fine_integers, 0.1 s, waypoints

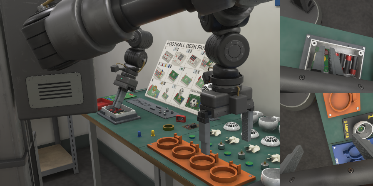R 410 -241 151, 0 0 -100, 93 37 0, 110. L 212 442 62, -46 -18 -87, -37 93 0, 10. Base. Camera 132 -942 469, 12 96 -25, 99 -14 -6
40970,-24052,15101,17681,25961,-50,11000,21168,44164,6219,4908,-25822,1324,1003,0,0,0

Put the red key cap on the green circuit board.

40981,-24074,15093,17583,26056,47,11000,21197,44162,5076,4880,-25846,1291,814,3,0,0
